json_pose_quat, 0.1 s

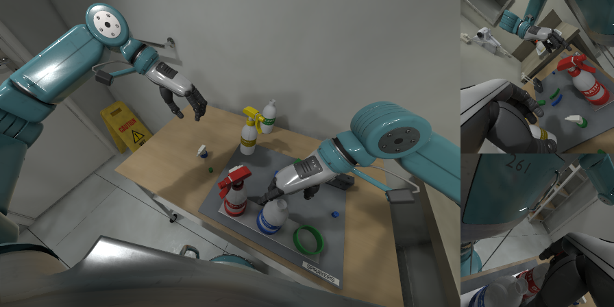R 293 -82 1045, 0 -1 -100, -31 95 -1, 70, tips 16 -12 123, 15 104 124, 6 43 75. L 454 201 1123, 7 -11 -99, 5 99 -10, 38, tips 16 -21 124, 21 -73 125, 4 -73 125. Base. Camera 128 15 1397, 61 12 -78, 20 -98 0
{"right": {"position": [0.293, -0.082, 1.045], "rotation": [0.000, 0.157, -0.988, 0.004], "gripper": 0.070, "thumb": [0.016, -0.012, 0.123], "index": [0.015, 0.104, 0.124], "middle": [0.006, 0.043, 0.075]}, "left": {"position": [0.454, 0.201, 1.123], "rotation": [0.036, 0.021, 0.998, -0.052], "gripper": 0.038, "thumb": [0.016, -0.021, 0.124], "index": [0.021, -0.073, 0.125], "middle": [0.004, -0.073, 0.125]}, "base": [0.000, 0.000, 0.000]}

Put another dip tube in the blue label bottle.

{"right": {"position": [0.298, -0.088, 1.052], "rotation": [0.001, 0.135, -0.991, 0.004], "gripper": 0.055, "thumb": [0.016, 0.000, 0.124], "index": [0.015, 0.088, 0.125], "middle": [0.006, 0.043, 0.074]}, "left": {"thumb": [0.015, -0.021, 0.124], "index": [0.021, -0.074, 0.125], "middle": [0.004, -0.072, 0.125]}}
